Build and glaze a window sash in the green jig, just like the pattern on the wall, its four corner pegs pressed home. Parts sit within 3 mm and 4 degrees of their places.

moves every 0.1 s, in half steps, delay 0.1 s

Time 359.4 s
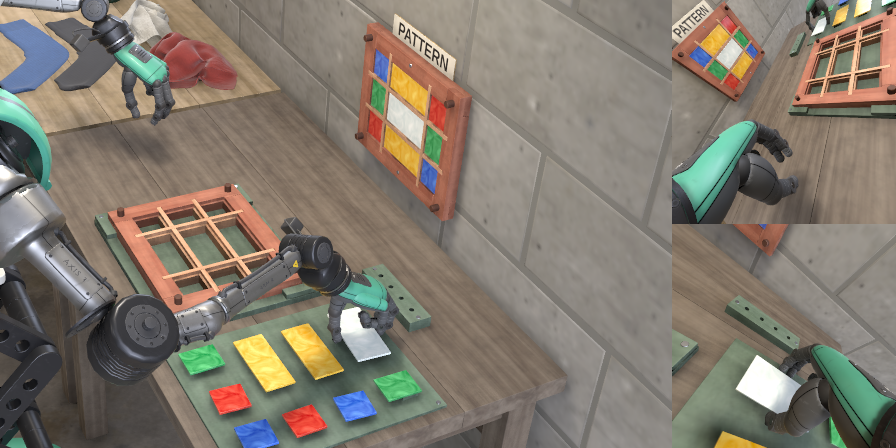C534 R527786591502600501591498541057t515511625i523583626m507583625r490540566l479539559e450730515 L425761714500600499404500529026t515474625i524433626m507433625r490460566l478461559e321702710

Rt502527495i499487498m499488497r500500497l501500497
Rt502531493i499485498m499485496l501500497
Rt501523496i499489499m499490498r500500497l501501498
R500494500t501518498m500490499r500500497l501500498
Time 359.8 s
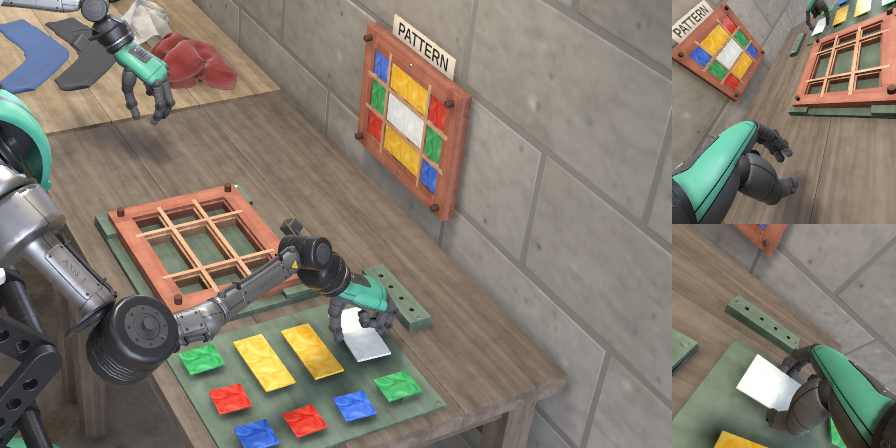C534 R527786591502600501591498541052t515514624i523582625m506582625r490540563l479539556e450730515 L425761714500600499404500529026t515474625i524433626m507433625r490460566l478461559e321702710

R499480503t500512499i500492500m500492500l500500498
R492462506t500509499i500494500m500494500r500500497l500500498
R472446521503498501500t500507499i500496499m500496499l500500498
R448442536503498503500t500506499i500497499m500497499r500501497l500501498
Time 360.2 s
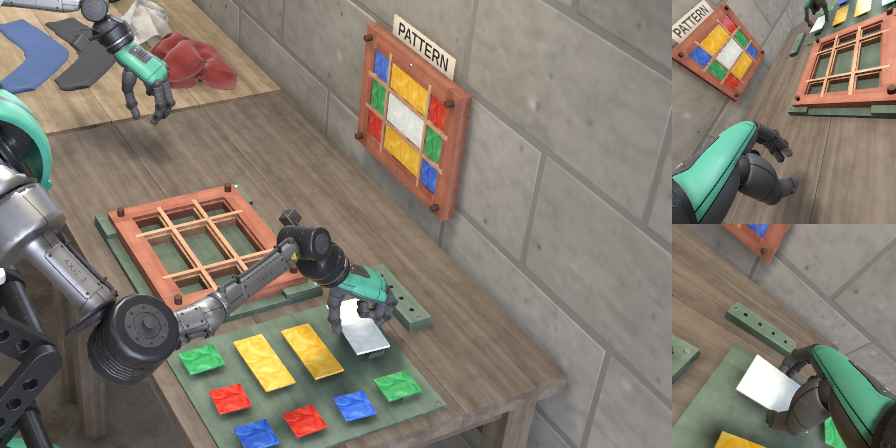C534 R526780592502600501591498541054t515513624i524581626m506581626r490540560l479540554e450729514 L425761714500600499404500529026t515474625i524433626m507433625r490460566l478461559e321702710

R430454550506498504500t500505500i500498500r500501499l500501499
R418474558507498506500t500504500m500498500r500501501l500501501
R412490563507496506500t500503500i500499500r500500502l500500502
R413496565507496506500t500505500i500498500r500500503l500499503
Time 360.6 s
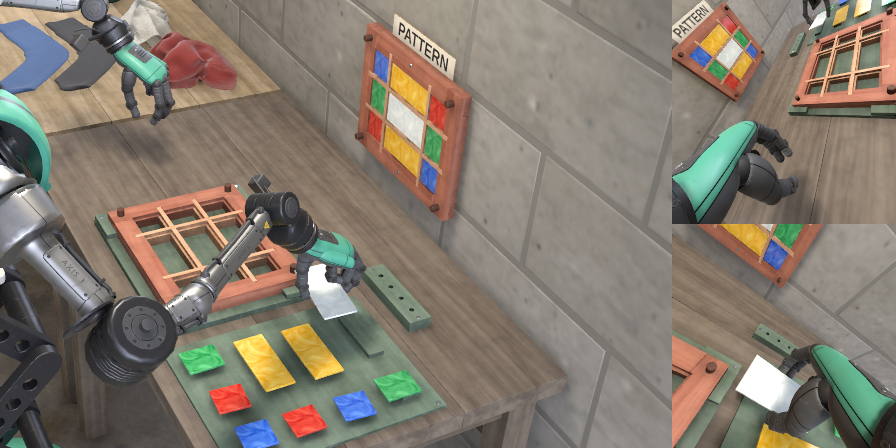C534 R510772603500600505591498542055t515511624i524581625m506581625r490541559l478541553e450730514 L425761714500600499404500529026t515474625i524433626m507433625r490460566l478461559e321702710

R413500565509496505500t501507500i500497500r500500501l500499501
R411500566508496503500m500497499l501500500e492524526
R410500564506498504500m500496499r500501499
R412500563507498506500r500501498l500501499
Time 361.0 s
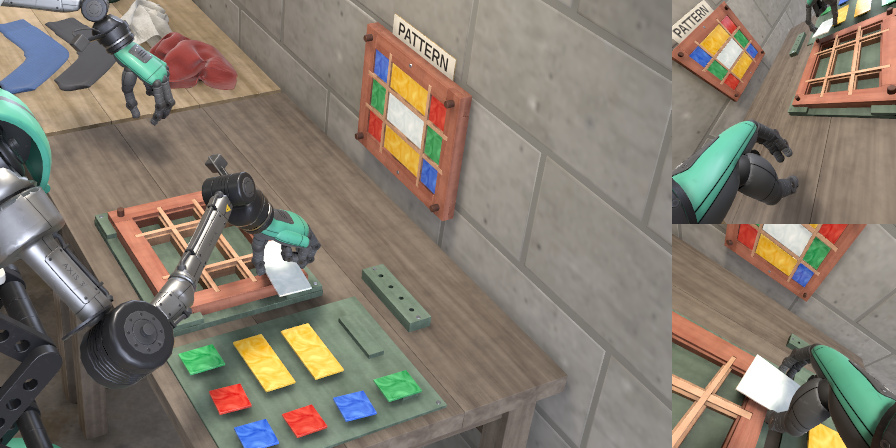C534 R492772617497599511590498544055t515512625i524582626m506582625r490541561l479540555e447735518 L425761714500600499404500529026t515474625i524433626m507433625r490460566l478461559e321702710

R413502565509496505500
R413500565509496505500
R413500565507496506500
R417502561506496504500
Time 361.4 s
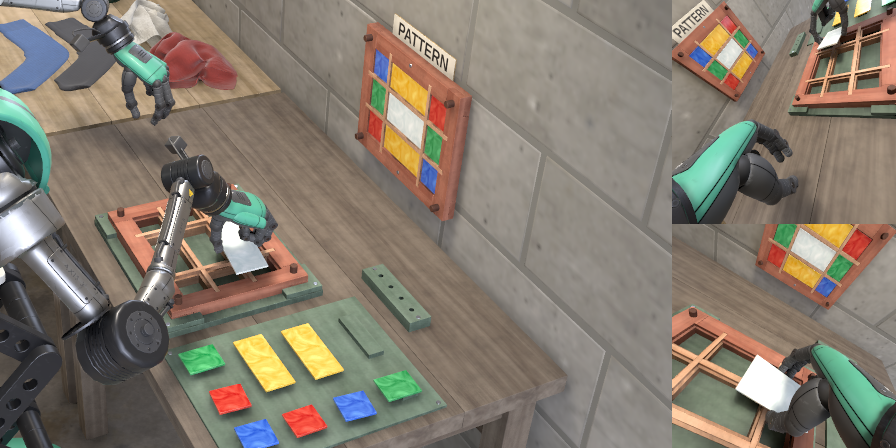C534 R473772631493598517589498546055t515512625i524581626m506581625r490542559l478541554e444742527 L425761714500600499404500529026t515474625i524433626m507433625r490460566l478461559e321702710

R435510546505498502500e485520535
R456520530503500503500e487512521
R479516516
R493506505503498501500
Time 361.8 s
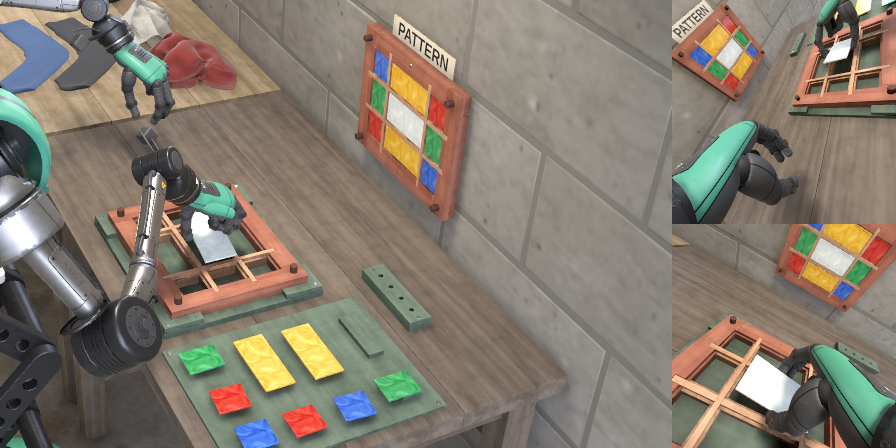C534 R461775641491598519588499547055t515512625i524581626m506581625r490542559l478541554e441747535 L425761714500600499404500529026t515474625i524433626m507433625r490460566l478461559e321702710

hold
R501498497500500500500
hold
hold
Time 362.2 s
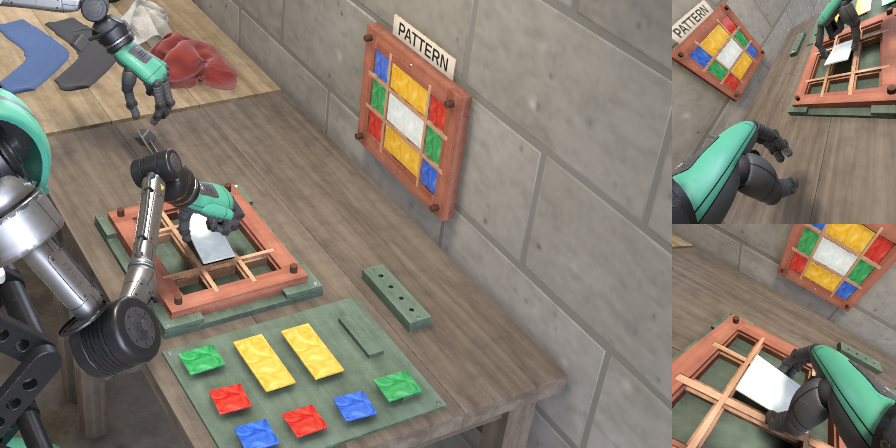C534 R461775641491598520588498547055t515512625i524581626m506581625r490542559l478541554e441747535 L425761714500600499404500529026t515474625i524433626m507433625r490460566l478461559e321702710

R497502503497500499500
R495504504496498500500
R497508503
R500512500
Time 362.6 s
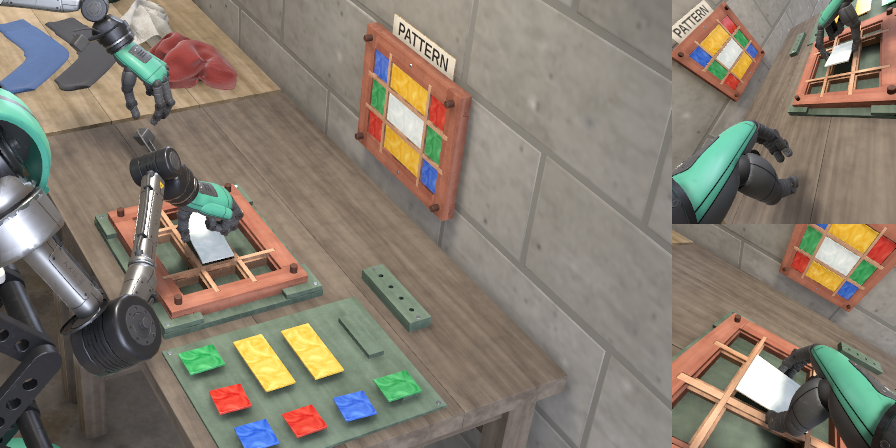C534 R460776641491598518588499548055t515512625i524581626m506581625r490542559l478541554e441747536 L425761714500600499404500529026t515474625i524433626m507433625r490460566l478461559e321702710

R501512497
R501508497
hold
hold
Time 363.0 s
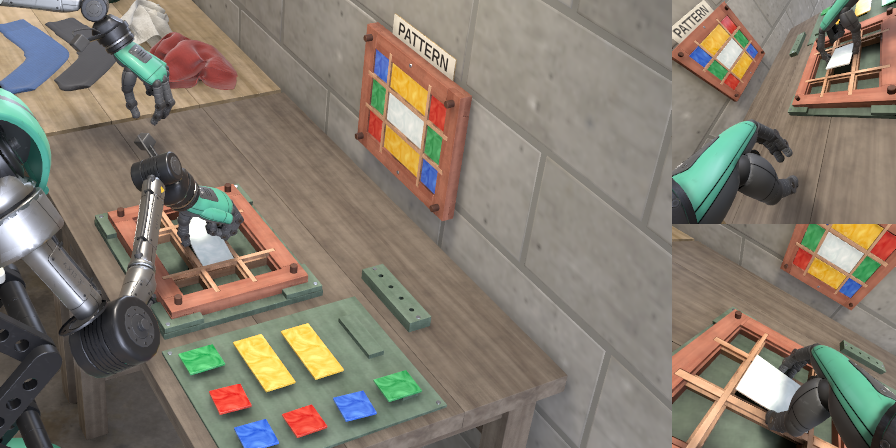C534 R460778641491598518588499548055t515512625i524581626m506581625r490542559l478541554e440747536 L425761714500600499404500529026t515474625i524433626m507433625r490460566l478461559e321702710

R501502497t500505500i499498500m500498500
Rt500502500i500499500m500499500
Rt500499500i500501500m500501500
Rt500499500i500502500m500502500
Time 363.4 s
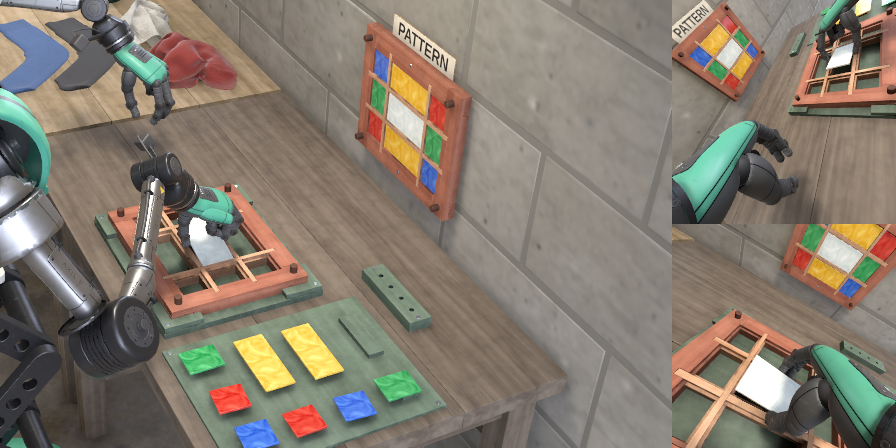C534 R460778641491598518588499548055t515511625i524582626m507581625r490542559l478541554e440747536 L425761714500600499404500529026t515474625i524433626m507433625r490460566l478461559e321702710

Rt500498500i500502500m500502500
R501500497t500498500i500503500m500503500
R500486500t500495500i500506500m499507501r500500501l500500501
R502474499t500494500i500507500m499510501r500500502l500500502
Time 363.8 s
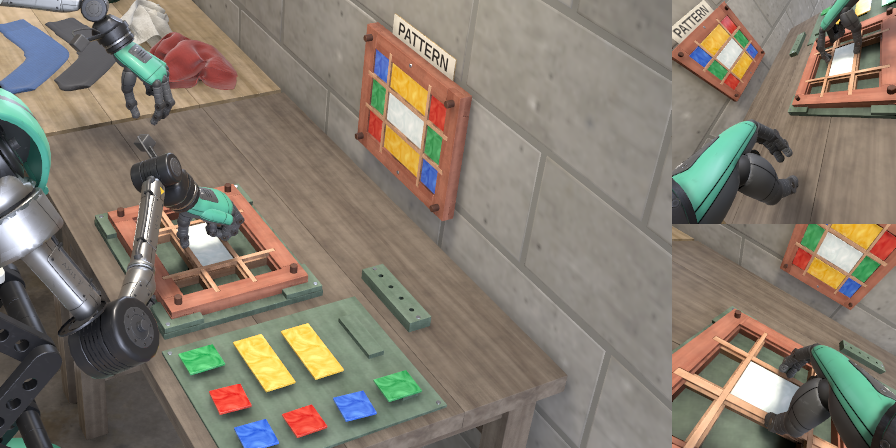C534 R460778640491598518588499548060t515509625i524584626m507583625r490542559l478541554e440747535 L425761714500600499404500529026t515474625i524433626m507433625r490460566l478461559e321702710

R514470487497500499500i500505500m500507500l500500503
R530478469m500502500r500500502l500500502
R553486451497502499500r500500502l500500502
R568496435495502498500m500499500
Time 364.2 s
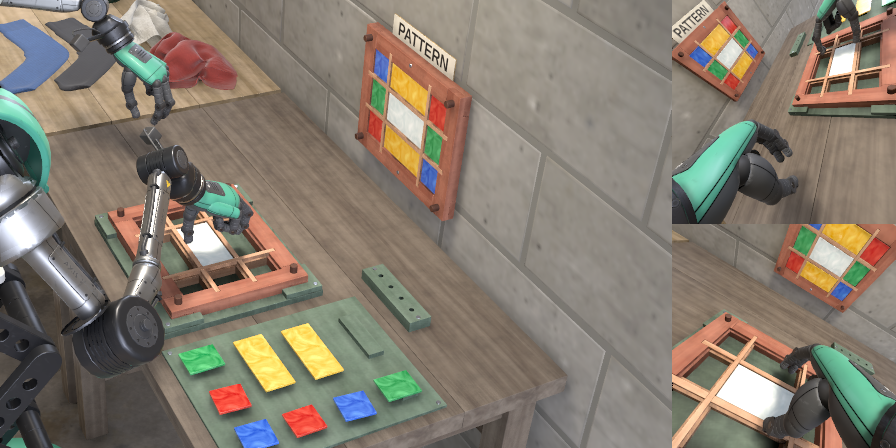C534 R465773636492598517588499548072t515504625i524590626m506591625r490542562l478541557e442746534 L425761714500600499404500529026t515474625i524433626m507433625r490460566l478461559e321702710

R575498427r500500502e518466437
R577498427497500497500e517462435
R579498426496500495500r500500502l501499501e511462441
R579498426494502496500r500499501e507462447
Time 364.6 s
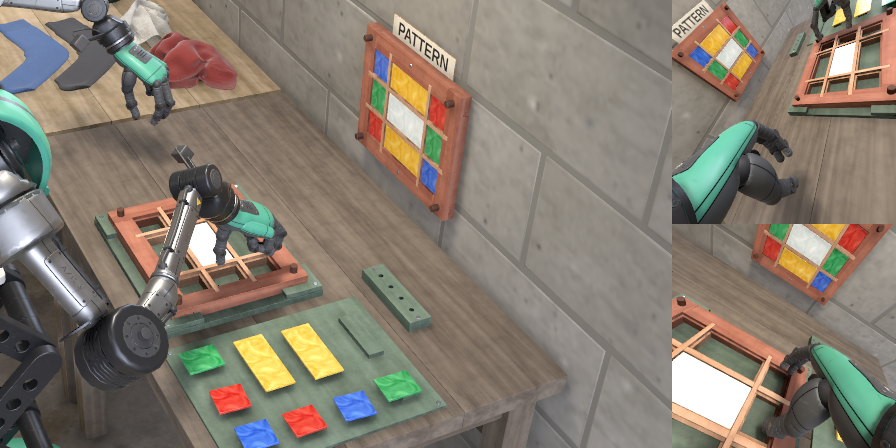C534 R481773621494599514588499547072t515503625i524590626m506590625r490542564l478541558e445739521 L425761714500600499404500529026t515474625i524433626m507433625r490460566l478461559e321702710

R577498427495502498500r500499501
R577498427495502498500r500499501l500499501
R579500426495502498500
R579500426496500495500r500499501
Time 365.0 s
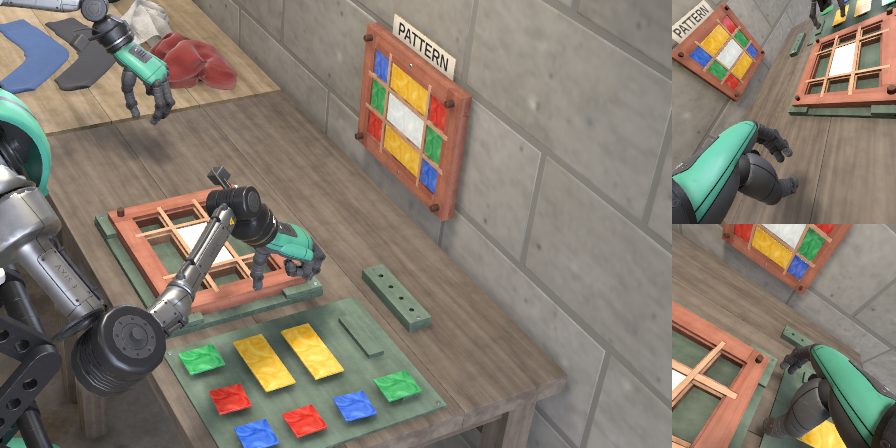C534 R497773605495599510589500546072t515503625i524590626m506590625r490541565l479539559e446731510 L425761714500600499404500529026t515474625i524433626m507433625r490460566l478461559e321702710

R577498427496500495500
R577498427494502496500
R577498427
R577500427497502497500
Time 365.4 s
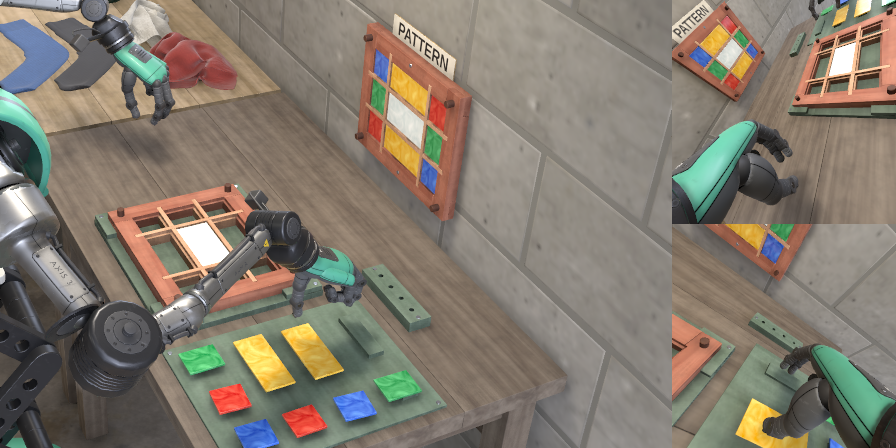C534 R514773589498600506589499546072t515503625i524590626m506590625r490540566l478539559e447725504 L425761714500600499404500529026t515474625i524433626m507433625r490460566l478461559e321702710

R577500427494502496500
R577500427494502496500
R577508427496500495500
R573520433496500495500
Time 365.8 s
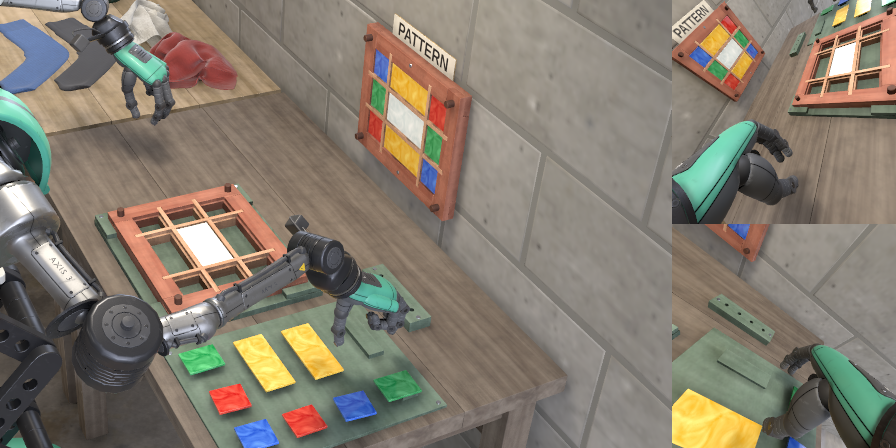C534 R530773574500600503589499545072t515503625i524590626m506590625r490540566l478539559e448721502 L425761714500600499404500529026t515474625i524433626m507433625r490460566l478461559e321702710

R554536450
R534544468497502499500
R513532485
R503512497
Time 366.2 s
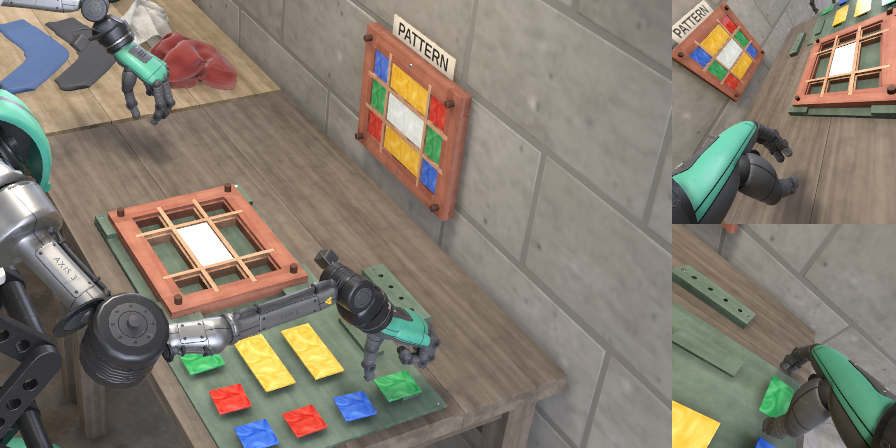C534 R540780564501600501589499545072t515503625i524590626m506590625r490540566l478539559e449722505 L425761714500600499404500529026t515474625i524433626m507433625r490460566l478461559e321702710

hold
R498500501
hold
hold
R500516500t500504500i500495500m500495500
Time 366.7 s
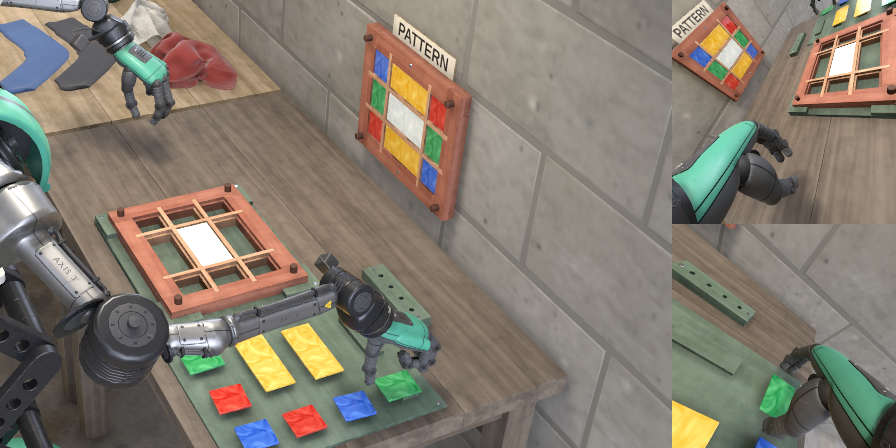C534 R540781564501600501589499545072t515503625i524590626m506590625r490540566l478539559e449723505 L425761714500600499404500529026t515474625i524433626m507433625r490460566l478461559e321702710

R499530498t500509500i500491500e500504504
R499526498i500496500m500495500
R502508499t500503500i500496500m500495500
Rt500498500i500500499m500499500
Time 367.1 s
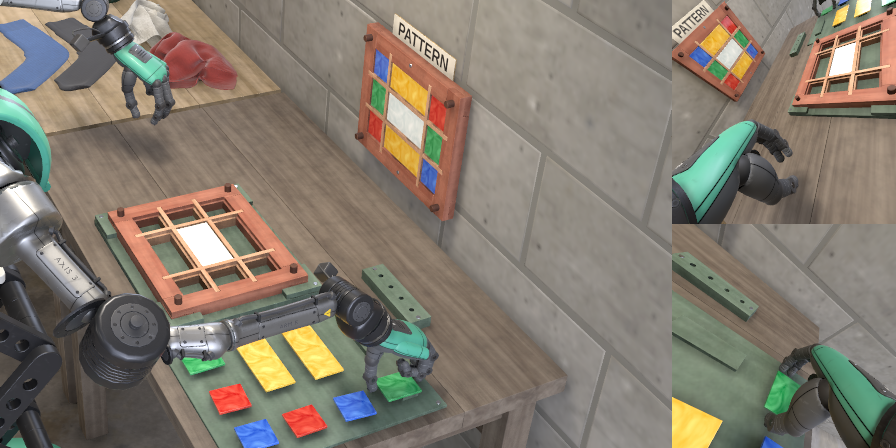C534 R540785564501600500589499545059t515510625i524584626m506586625r490540566l478539559e449723506 L425761714500600499404500529026t515474625i524433626m507433625r490460566l478461559e321702710

Rt500508499i500494499m500496499r500500499l501500499
Rt500501500i500498500m500498500r499500500l501500500
Rt500506499i500496500m500496499
Rt501518498i499490500m500490499r500501498l500501498
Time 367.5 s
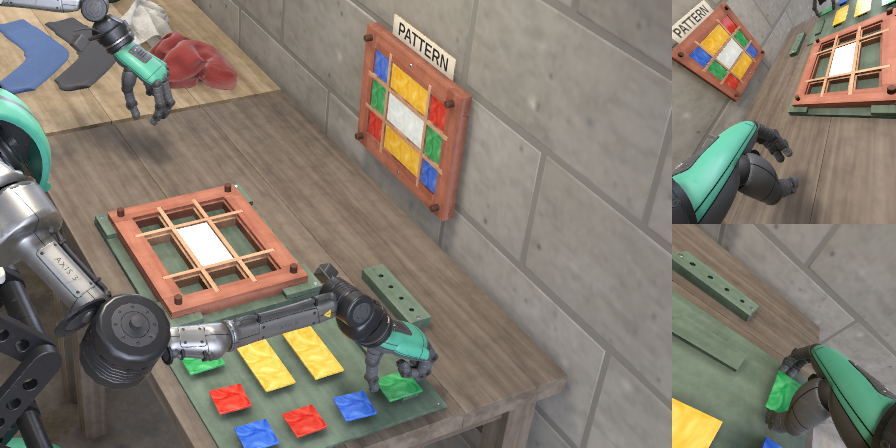C534 R540786564501600501589499545055t515512624i524582625m506583625r490540565l479539559e449723506 L425761714500600499404500529026t515474625i524433626m507433625r490460566l478461559e321702710

R499496498t502526495i499486498m500487497r500500497l501500497
R500480500t502521497i499489499m500490498l501500497
R497462503t501517498i499490499m500491499r500500497l501500498
R482446519503498501500t501512499i499493499m499494499r500500497l500500498
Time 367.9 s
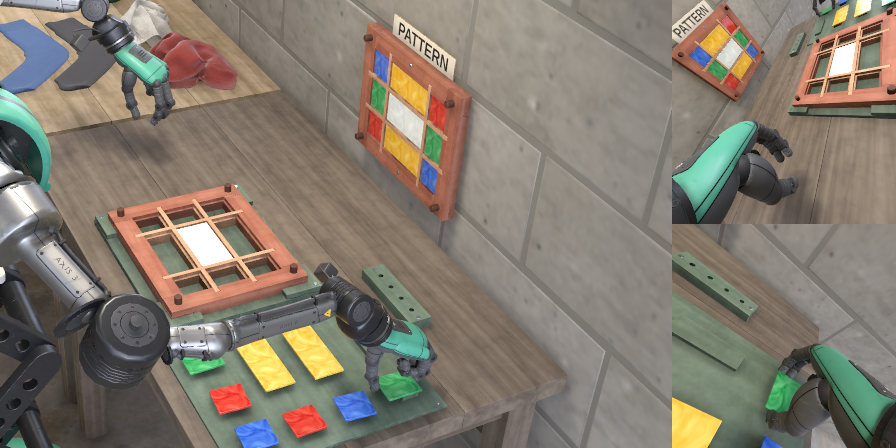C534 R540784564501600501589499545053t515513624i524580625m507581625r490540563l479539557e449723506 L425761714500600499404500529026t515474625i524433626m507433625r490460566l478461559e321702710

R463440536505498502500t500509500i500494500m499495500l500500498
R445452555506500504500t500506500i500496500m500496500r500500497l500500498
R434472568507500506500t500505500m500498500r500501498l500501498
R429488577509498505500t501504500i500497500l500501499
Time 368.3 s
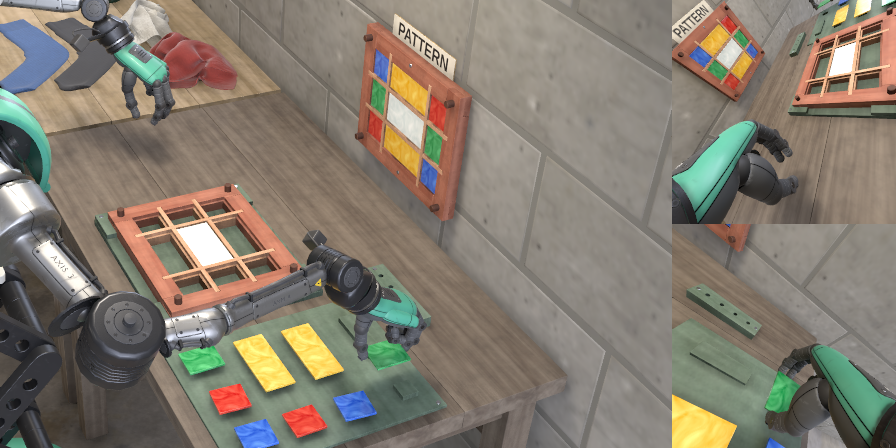C534 R534773571500600504589498545054t515511625i524580625m506580626r490540560l479539554e448720502 L425761714500600499404500529026t515474625i524433626m507433625r490460566l478461559e321702710

R427496578510498507500i500498500r500501501l500501501
R427500578510500507500t501504500r500501502l500500502
R426500576509500505500t500506499
R426500576509498505500t500508499i499497499
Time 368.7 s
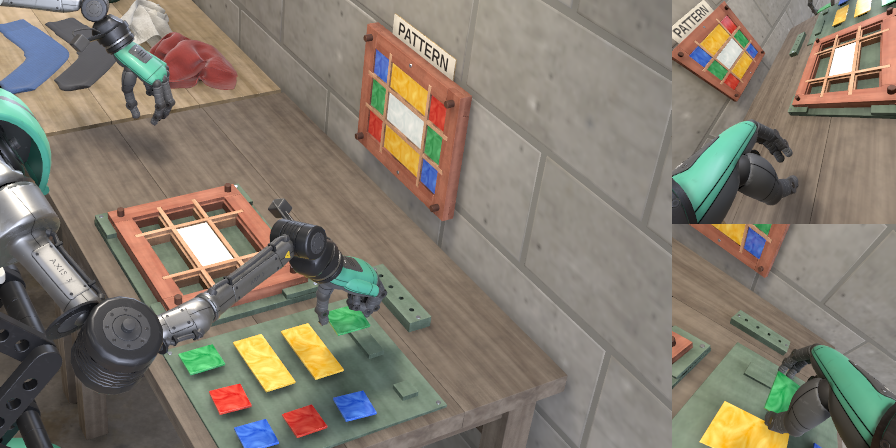C534 R519772587497599510589499545055t515511625i524580626m506581626r490541560l478540554e447723503 L425761714500600499404500529026t515474625i524433626m507433625r490460566l478461559e321702710

R427500578510498507500m500497499r500500499l501500499e499524522
R427500578510500507500t500506500e501526526
R427498578511500504500t500504500i500497500m500498499
R426500576509498505500t500503500r500500501l500500501
